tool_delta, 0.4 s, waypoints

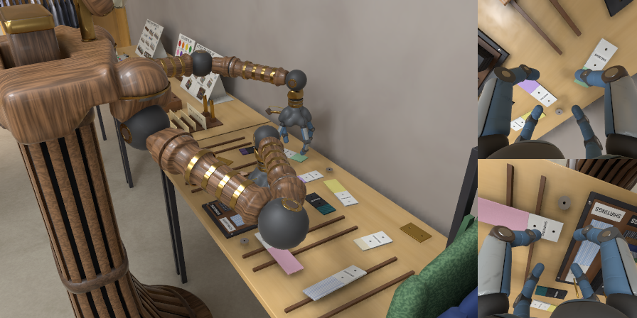R 60 846 1119, 0 100 1, 2 -1 100, 93, tips 0 -56 179, 56 0 179, 0 56 179, -56 0 179. L 198 813 1540, 0 100 0, -47 0 89, 100, tips 0 60 178, 60 0 179, 0 -60 179, -60 0 179. Base. Camera 928, -2 49 87, 100 4 0

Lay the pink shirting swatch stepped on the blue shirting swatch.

R498448512500500533501t500500500i500500499m500500500r500500499 L500500500500500500501t500500500i500500500m500500500r499500500 B500500500
